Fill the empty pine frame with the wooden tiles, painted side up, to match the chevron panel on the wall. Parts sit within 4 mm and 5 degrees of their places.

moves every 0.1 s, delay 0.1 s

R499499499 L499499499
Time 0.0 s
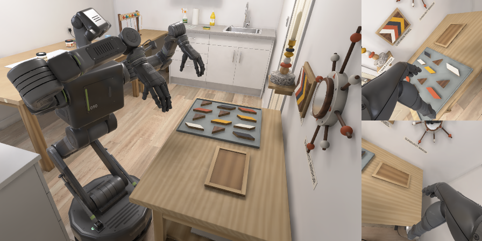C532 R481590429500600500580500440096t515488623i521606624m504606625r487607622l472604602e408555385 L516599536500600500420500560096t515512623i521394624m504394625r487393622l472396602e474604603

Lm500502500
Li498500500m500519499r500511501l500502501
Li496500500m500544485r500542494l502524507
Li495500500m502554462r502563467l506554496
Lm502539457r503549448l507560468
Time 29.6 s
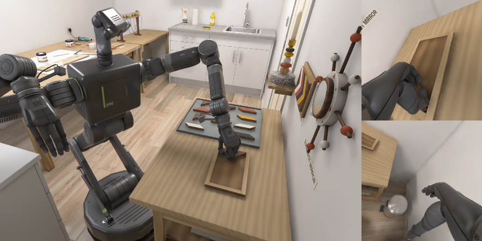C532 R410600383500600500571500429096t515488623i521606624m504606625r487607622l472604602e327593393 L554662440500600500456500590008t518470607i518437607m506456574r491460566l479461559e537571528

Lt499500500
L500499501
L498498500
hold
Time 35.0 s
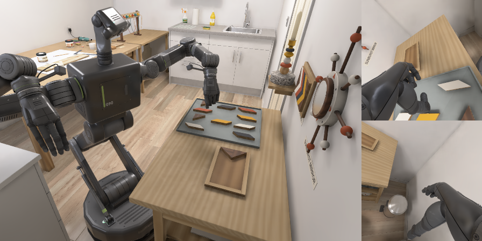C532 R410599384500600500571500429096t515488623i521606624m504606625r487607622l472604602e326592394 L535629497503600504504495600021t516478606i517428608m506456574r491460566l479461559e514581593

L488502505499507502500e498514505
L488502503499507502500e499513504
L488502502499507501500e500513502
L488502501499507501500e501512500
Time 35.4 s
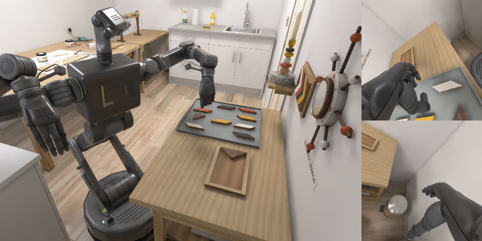C532 R410599384500600500571500429096t515488623i521606624m504606625r487607622l472604602e326592394 L530630499501600502514498599021t516478606i517428608m506456574r491460566l479461559e514586595

L488501501499507501500e501512500
L489501500499507501500e501509500
L490500499500507501500e503509499
L491500499500506501500e503507498
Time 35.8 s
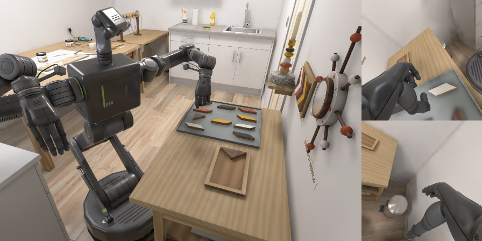C532 R410599384500600500571500429096t515488623i521606624m504606625r487607622l472604602e327592393 L525631499500600501524499597021t516478606i517428608m506456574r491460566l479461559e514590595

L492500499499506501500e502507499
L493500499499505500500
L495500499500504500500
L496500499500503500500
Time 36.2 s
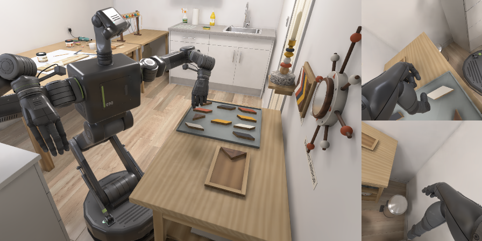C532 R410599384500600500571500429096t515488623i521606624m504606625r487607622l472604602e326592393 L522631498500600500530500595021t516478606i517428608m506456574r491460566l479461559e515592594

L497500499
L498500499500501500500
L500500500500501500500
hold
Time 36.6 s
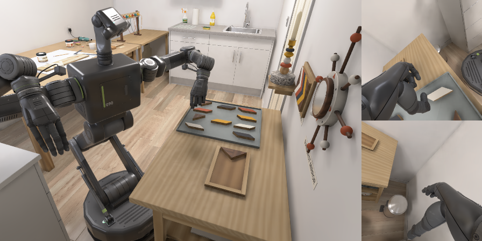C532 R410599384500600500571500429096t515488623i521606624m504606625r487607622l472604602e326592393 L521631498500600500533500595021t516478606i517428608m506456574r491460566l479461559e515592594

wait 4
L501500499
L501500498
hold
L500499499
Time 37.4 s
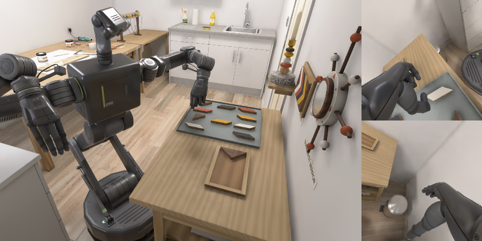C532 R410599384500600500571500429096t515488623i521606624m504606625r487607622l472604602e326592394 L522631498500600500533500594021t516478606i517428608m506456574r491460566l479461559e515592594

hold
hold
L500506500
L500513500
L500524500
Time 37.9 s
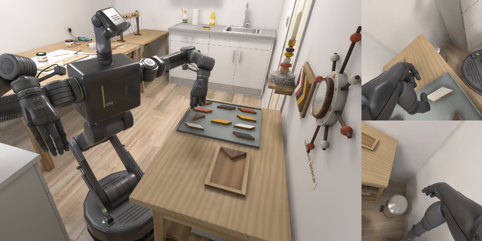C532 R410599384500600500571500429096t515488623i521606624m504606625r487607622l472604602e326592393 L522632498500600500533500594021t516478606i517428608m506456574r491460566l479461559e515592594

L501531500
L500539500
L500541499
L500541499
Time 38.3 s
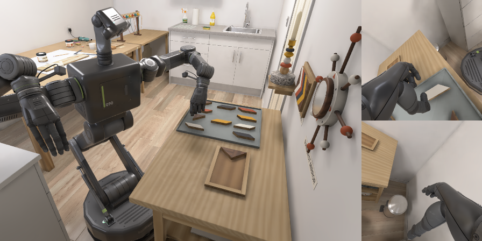C532 R410599384500600500571500429096t515488623i521606624m504606625r487607622l472604602e326592393 L522646498500600500533500594021t516478606i517428608m506456574r491460566l479461559e515592594

L501537500
L500528500
L500519500
L500510500
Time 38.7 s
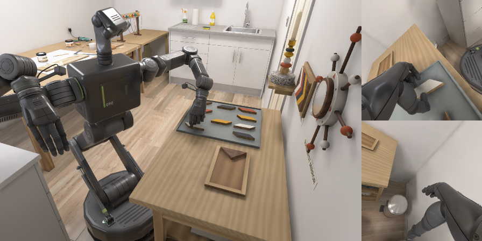C532 R410599384500600500571500429096t515488623i521606624m504606625r487607622l472604602e326592393 L522659498500600500533500594021t516478606i517428608m506456574r491460566l479461559e516593593

hold
hold
hold
Lt501495500i500505500
L500499499
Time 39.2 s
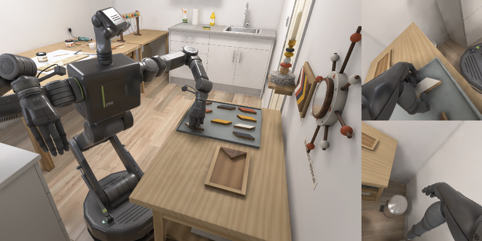C532 R410599384500600500571500429096t515488623i521606624m504606625r487607622l472604602e326592393 L522661498500600500533500594020t516477606i517429608m506456574r491460566l479461559e516593593

Li500505500
Li500505500
Lt500499500i500505500
Lt500502500i500501500
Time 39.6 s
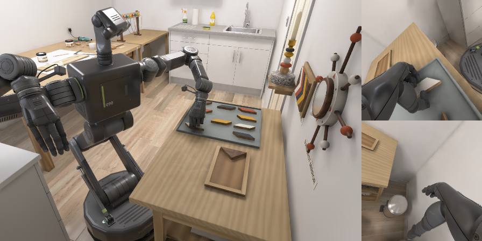C532 R410599384500600500571500429096t515488623i521606624m504606625r487607622l472604602e326592393 L522661498500600500533500594013t517474607i517435608m506456574r491460566l479461559e517594593

Lt500499499i501502499m500500499r499500499l500500499
Lt500498498i501502498m500500497r499500497l500500497
L501498500t500496499i500505498r500500497l501500497
L501494500t500496499i500505498m500500497r500500497
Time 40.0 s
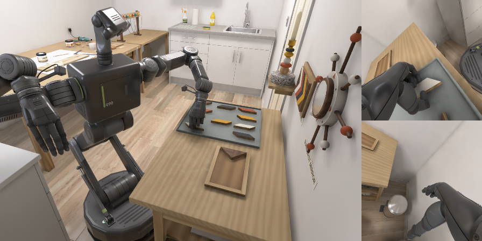C532 R410599384500600500571500429096t515488623i521606624m504606625r487607622l472604602e326592393 L521661498500600500533500594013t517474606i518435608m506456572r490460563l479461557e517593593

L501488499i501506498m500500497r500500497l501499498
L501484498t500496498m500500497l501499498
L504481491500503500500m500500497r500500497l500500498
L508482482500507501500m500500497l500500498
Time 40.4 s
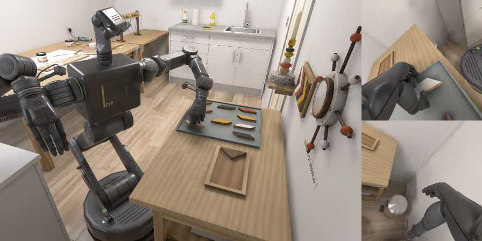C532 R410599384500600500571500429096t515488623i521606624m504606625r487607622l472604602e326592393 L522655497500600500534500594013t517473607i518435608m506456568r490460560l479460555e517594592

L514486468500511501500m500500497r500499497l500500498
L520491456501515501500e535531452
L525496447501519500500m500500497r500499498l500499498e538531436
L527498443501521500500e534526428
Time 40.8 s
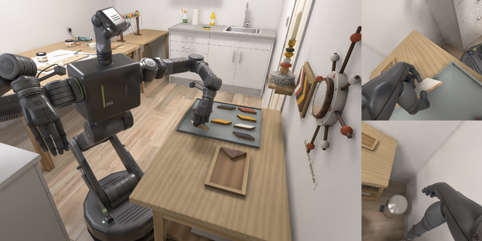C532 R410599384500600500571500429096t515488623i521606624m504606625r487607622l472604602e326592394 L530651481499600500552500586013t517473607i518435608m506456565r490459557l479460552e530604575

L526500443501521501500
L525499443500521501500m500499499r500499499l500499499
L525500443500521500500
L525501444500520499500
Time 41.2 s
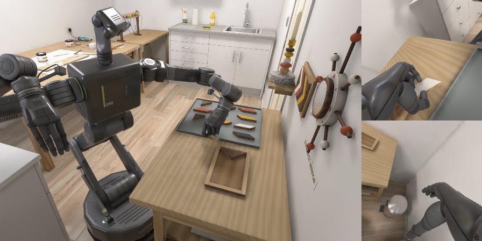C532 R411600383500600500571500429096t515488623i521606624m504606625r487607622l472604602e326592394 L541651459498600502574501567013t517473607i518435608m506455563r490458556l478459551e539612544

L524503446501519499500
L522504451501517500500e491491420
L517505462500514500500
L512505475500510499500
